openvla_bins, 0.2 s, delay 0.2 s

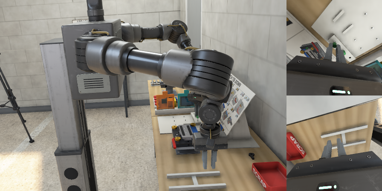R 235 247 920, 6 95 32, -100 6 1, 18. L 308 106 1446, 7 94 32, -58 -23 78, 13. Base. Camera 637, -6 -95 -32

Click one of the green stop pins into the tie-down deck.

128 128 128 128 128 128 42 107 125 96 125 83 113 1 128 128 128
